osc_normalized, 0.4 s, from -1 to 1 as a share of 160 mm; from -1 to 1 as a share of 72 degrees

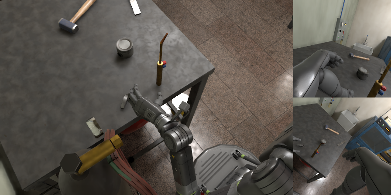R 302 22 1539, 0 0 -100, 100 0 0, 96, tips 15 -12 123, 21 106 124, 4 106 125, -13 107 122, -28 104 102. L 488 260 1152, 65 -57 -51, -75 -59 -30, 75, tips 16 -1 125, 21 -92 126, 4 -91 125, -13 -92 121, -28 -94 107. Camera 150 552 2019, 33 -28 -90, -66 -75 -1

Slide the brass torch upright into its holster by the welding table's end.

[-0.003, -0.004, 0.000, 0.000, 0.000, 0.000, -1.00, 0.000, 0.000, 0.000, 0.000, 0.000, 0.000, 0.000, 0.000, 0.000, 0.000, 0.000, 0.000, 0.000, 0.000, 0.000, -0.042, -0.421, -0.331, -0.158, 0.037, 0.193, -0.57, 0.000, 0.000, 0.000, 0.000, 0.000, 0.000, 0.000, 0.000, 0.000, 0.000, 0.000, 0.000, 0.000, 0.000, 0.000]
